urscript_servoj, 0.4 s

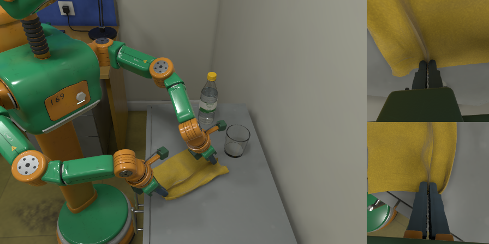R joints 71 7 -73 62 -104 69 -24, 451 56 16, 13 42 -90, 96 -28 1, 3. L joints 91 19 -117 52 80 -79 -68, 489 256 16, 12 45 -88, -96 27 0, 2. Torso joints 725. Camera 761 -264 738, -45 57 -69, 76 65 5
servoj([1.2391, 0.1172, -1.2772, 1.0837, -1.8090, 1.2004, -0.4119]) # right
rq_move(247) # right
servoj([1.5961, 0.3246, -2.0354, 0.9134, 1.4047, -1.3874, -1.1911]) # left
rq_move(248) # left
set_torso([0.725])

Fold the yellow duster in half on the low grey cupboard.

servoj([1.2994, 0.1236, -1.2613, 1.1190, -1.7840, 1.2718, -0.3726]) # right
rq_move(243) # right
servoj([1.6629, 0.3654, -2.0088, 0.9742, 1.4225, -1.4418, -1.2066]) # left
rq_move(254) # left
